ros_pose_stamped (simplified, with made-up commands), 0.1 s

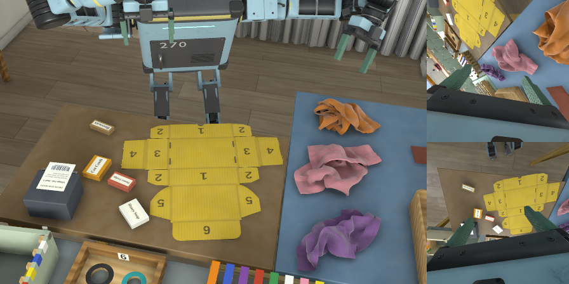R 413 -128 369, 0 0 -100, 0 100 0, 110. L 457 450 287, 47 -42 -78, -16 83 -54, 110. Camera 1501 -100 1033, -71 10 -70, 12 99 2
right_pose: {position: {x: 0.4130, y: -0.1276, z: 0.3694}, orientation: {x: 0.000, y: 1.000, z: 0.001, w: 0.000}}
right_gripper: {position: 0.1100}
left_pose: {position: {x: 0.4565, y: 0.4504, z: 0.2871}, orientation: {x: -0.143, y: 0.933, z: -0.255, w: 0.210}}
left_gripper: {position: 0.1100}

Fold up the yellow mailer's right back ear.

right_pose: {position: {x: 0.4129, y: -0.1276, z: 0.3698}, orientation: {x: 0.000, y: 1.000, z: 0.001, w: 0.000}}
left_pose: {position: {x: 0.4840, y: 0.4318, z: 0.2786}, orientation: {x: -0.157, y: 0.919, z: -0.283, w: 0.225}}
